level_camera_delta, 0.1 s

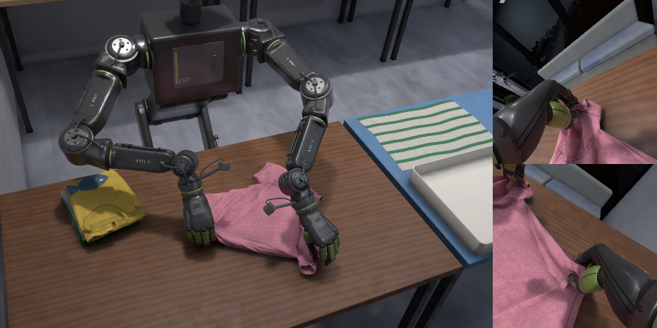R -40 1109 905, 13 99 9, 28 5 -96, 1, tips 16 42 122, 21 58 125, 4 57 124, -13 54 121, -27 56 109. L 257 1096 822, 14 97 -19, -58 24 78, 1, tips 16 -41 123, 21 -58 125, 5 -57 125, -12 -53 122, -28 -55 109. Base. Camera 1138, 4 68 74, 100 -6 0

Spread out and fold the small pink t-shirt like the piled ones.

R500500500500500500499t500505498i500496499m500499500r500500500l500500500 L500498500500500500499t500494498i500505498m500502499r500500500l500500500 B500500500
